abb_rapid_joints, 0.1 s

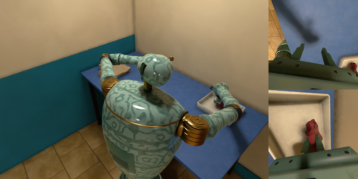R joints 83 22 -87 53 76 -67 -24, 723 -219 871, 50 -6 -86, 85 -11 51, 17. L joints 104 56 -92 123 124 -105 -19, 425 222 1002, 8 -5 -100, 87 -49 9, 60. Torso joints 306. Base. Camera -451 -370 1778, 61 52 -61, 63 -78 -4
T_ROB_R: MoveAbsJ [83.3,22.0,-87.0,53.5,76.1,-66.8,-24.1], vmax, fine, tool0;
T_ROB_R: g_MoveTo 17.1;
T_ROB_L: MoveAbsJ [104.2,56.2,-91.8,123.3,124.3,-104.8,-19.3], vmax, fine, tool0;
T_ROB_L: g_MoveTo 59.7;
Set_torso [305.6];
Set_base [0.0,0.0,0.0];

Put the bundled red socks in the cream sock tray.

T_ROB_R: MoveAbsJ [82.5,22.9,-87.4,56.1,76.0,-68.1,-22.0], vmax, fine, tool0;
T_ROB_R: g_MoveTo 11.6;
